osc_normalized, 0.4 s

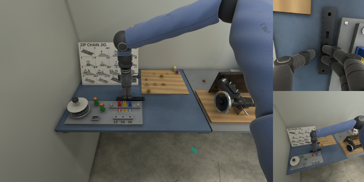R 723 -4 28, 0 0 -100, -100 8 0, 16, tips 0 -20 176, 15 19 178, -15 19 178. Base. Head -5 43. Camera 139 -11 595, 73 -6 -68, -9 -100 0

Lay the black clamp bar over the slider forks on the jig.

[0.127, 0.129, 0.000, -0.001, 0.004, -0.004, 0.78, 0.000, 0.000, 0.000, 0.000, 0.000, 0.000, 0.000, 0.000, 0.000, 0.000, 0.000, 0.000, 0.000, 0.000]
